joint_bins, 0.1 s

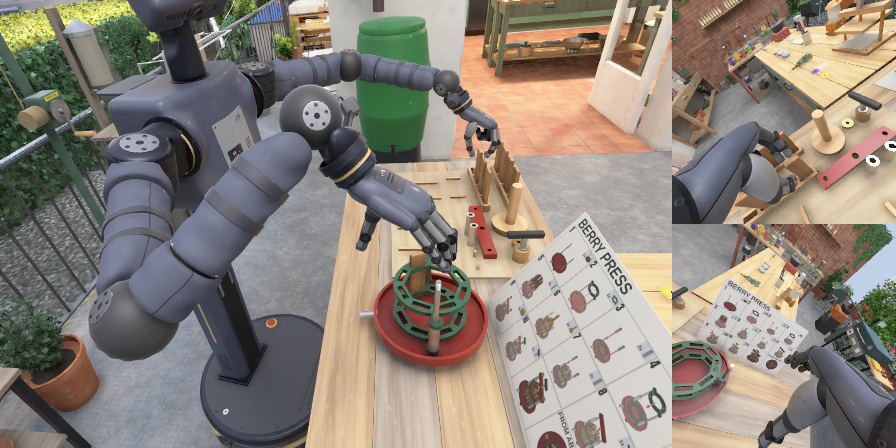R joints 74 57 -44 111 -115 97 -139, 538 -289 387, 0 0 -100, 100 0 0, 96, tips 15 -12 123, 21 106 124, 4 106 125, -13 107 122, -28 104 102. L joints 82 60 -88 78 77 -46 29, 662 385 203, 3 -14 -99, -100 -6 -2, 24, tips 15 -27 124, 24 -66 125, 7 -66 125, -10 -41 66, -21 -39 60. Torso joints 740. Base. Camera 598 -703 745, -28 75 -59, 95 28 -10

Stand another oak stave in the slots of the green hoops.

128 128 128 128 128 128 128 255 128 128 128 128 128 128 128 128 128 128 128 128 128 128 128 125 127 130 115 132 130 123 64 128 128 128 128 128 128 128 128 128 128 128 128 128 128 128 128 128 128 128
